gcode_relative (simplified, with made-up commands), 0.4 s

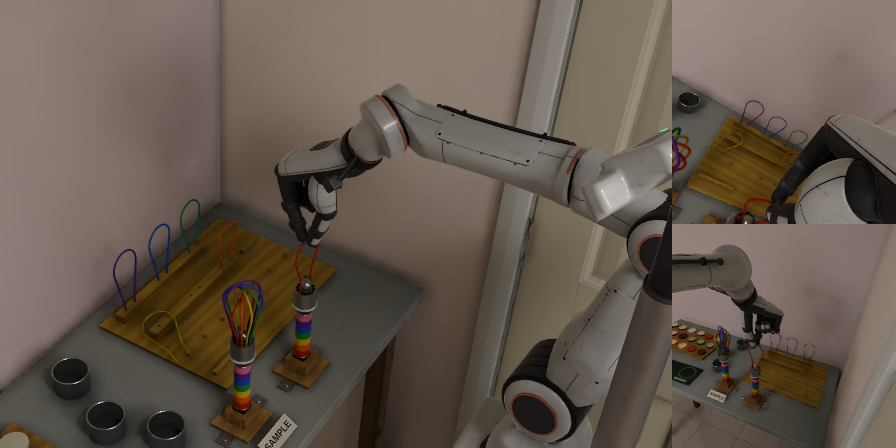R 498 -29 300, -3 0 -100, 98 -17 -3, 0, tips 22 56 177, 24 76 179, 9 62 94, -14 59 83, -31 58 76. Base. Camera -148 1135 1395, 36 -69 -63, -86 -50 6

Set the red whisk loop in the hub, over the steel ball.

G91 G1 X0.1 Y-0.5 Z-8.4 A-0.5 B0.2 C0.0 S0.0
